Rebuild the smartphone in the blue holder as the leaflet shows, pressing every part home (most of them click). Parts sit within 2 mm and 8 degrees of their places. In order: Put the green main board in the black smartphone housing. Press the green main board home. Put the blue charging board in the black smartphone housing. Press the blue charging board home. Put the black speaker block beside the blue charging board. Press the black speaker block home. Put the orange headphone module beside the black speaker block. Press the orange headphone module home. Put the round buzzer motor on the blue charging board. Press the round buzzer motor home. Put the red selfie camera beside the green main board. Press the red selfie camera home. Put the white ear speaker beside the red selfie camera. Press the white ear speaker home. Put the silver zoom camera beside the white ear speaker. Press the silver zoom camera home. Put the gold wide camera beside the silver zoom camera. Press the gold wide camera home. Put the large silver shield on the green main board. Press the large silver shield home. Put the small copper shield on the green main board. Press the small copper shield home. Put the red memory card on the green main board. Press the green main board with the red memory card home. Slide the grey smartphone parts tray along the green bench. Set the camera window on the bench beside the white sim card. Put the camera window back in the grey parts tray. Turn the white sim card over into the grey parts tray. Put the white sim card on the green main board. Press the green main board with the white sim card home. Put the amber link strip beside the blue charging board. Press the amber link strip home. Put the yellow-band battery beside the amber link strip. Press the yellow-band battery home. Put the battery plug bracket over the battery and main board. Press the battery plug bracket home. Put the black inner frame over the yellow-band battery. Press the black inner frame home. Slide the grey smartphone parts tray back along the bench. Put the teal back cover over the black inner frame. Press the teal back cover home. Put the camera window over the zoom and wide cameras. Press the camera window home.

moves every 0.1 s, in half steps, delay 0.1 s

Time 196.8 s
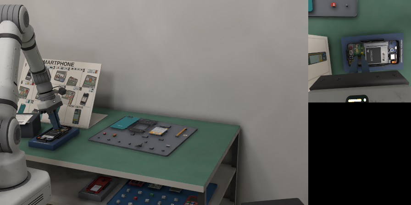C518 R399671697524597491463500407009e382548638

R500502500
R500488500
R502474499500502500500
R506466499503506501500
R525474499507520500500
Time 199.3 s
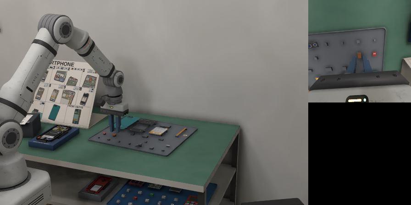C518 R461674693499600500411499546019e419556635

R500498500500502500500
hold
hold
hold
R500508500
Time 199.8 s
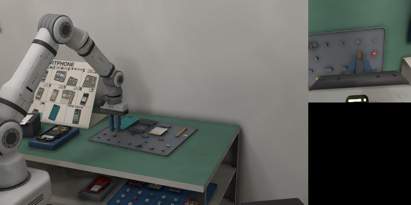C518 R461674693499600500412499547019e419556635

R500516500
R500514500
R499508498
R499504498
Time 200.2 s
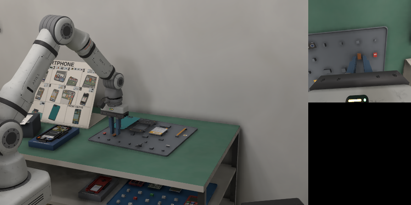C518 R461677693499600500412499547019e420557636

hold
R500500500500500500497
R500500500500500500496
hold
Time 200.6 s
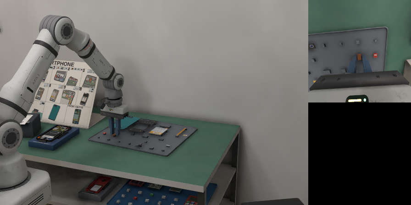C518 R461677693499600500412499547015e420557636

R500500500500500500497
hold
R500500500500500500497
hold
hold
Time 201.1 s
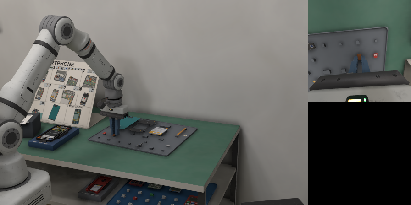C518 R461677693499600500412499547010e420557636

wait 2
R500486500
R499470498
R493454500
R482448501
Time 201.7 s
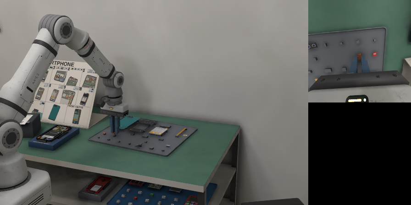C518 R461674693499600500412499547010e419556635

R448456503501496502500
R414472505502494503500
R395486508500494504500
R390494508500494504500
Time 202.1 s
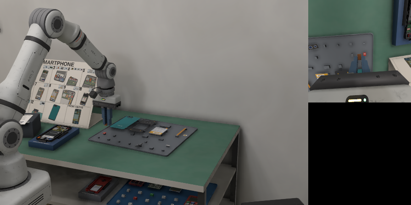C518 R450665694498600501411498545010e412550631

R389500509502494503500
R388500507503496505500
R389500506501496506500
R392502507501494506500
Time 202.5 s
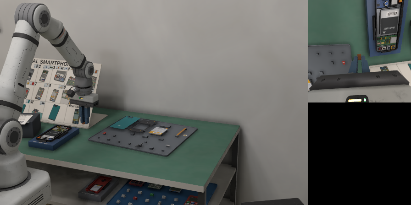C518 R423665696495600502409495541010e398545629

R402506508503494505500
R420510507502496503500
R450520502
R476526503499498503500
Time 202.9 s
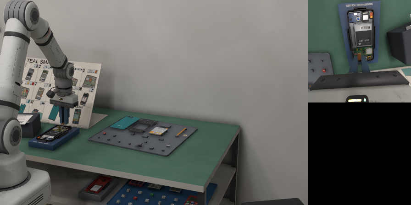C518 R405666697493600503408492538010e392544630

R494524501
R498516501
hold
hold
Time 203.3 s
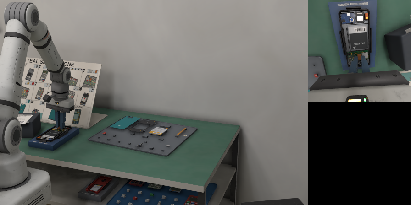C518 R402671698492600503407491537010e392546633

hold
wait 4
R502504499502502499500
R502506499503504501500
hold
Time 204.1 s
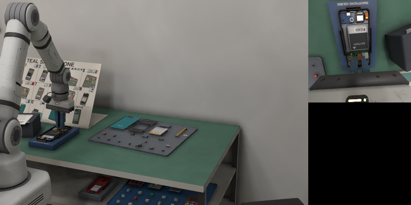C518 R402671698492600503408491537010e392546633

hold
hold
R500500500500500500504
hold
hold
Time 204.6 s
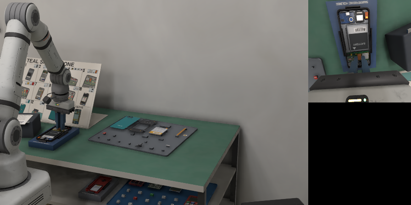C518 R402672697491600504408490538013e392546633

hold
R500498500
R500494500
R500492500
hold
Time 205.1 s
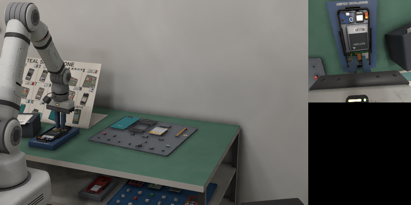C518 R402671697491600504408490538014e392545632

hold
hold
R502500499497500490494
R503502498492500484500
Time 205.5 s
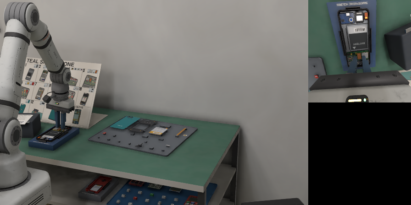C518 R402671697494600503408493538011e391545632

R501504497494500487496
R501504497497500495497
R501506497
R500506500
